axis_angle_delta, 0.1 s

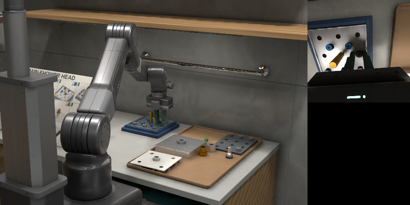R 745 175 42, 12 1 -99, 2 -100 -1, 22. Base. Camera -892 -849 677, 81 52 -27, 55 -84 1

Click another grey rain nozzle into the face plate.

position: 0.0 -0.1 0.3; rotation: -0.81 0.58 -0.05 0.7; gripper: 3.2
base: 0.0 0.0 0.0
